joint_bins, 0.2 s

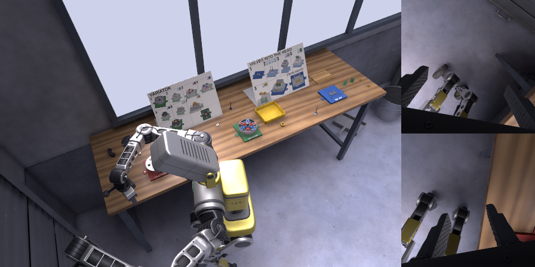R joints 93 21 -81 95 -86 100 37, 430 -45 135, 0 0 -100, 61 -79 0, 52. L joints 131 46 -113 77 -65 104 -114, 473 306 285, 0 0 -100, 60 -80 0, 110. Torso joints 344. Base. Camera 29 629 1371, 2 -64 -77, -99 8 -9

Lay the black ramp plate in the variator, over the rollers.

128 128 128 128 128 128 128 120 128 128 128 128 128 128 128 255 128 157 126 108
